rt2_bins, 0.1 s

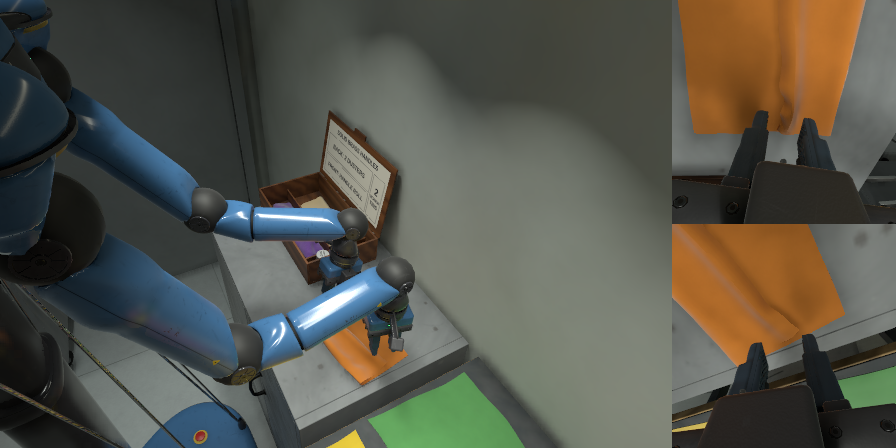R 536 -223 68, -4 0 -100, 96 -28 -4, 34. L 512 -39 57, -22 0 -97, -97 0 22, 30. Base. Camera 178 -635 880, 38 66 -65, 87 -50 0

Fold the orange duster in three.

0 128 128 126 128 127 137 179 134 129 128 127 122 128 175 128 128 128
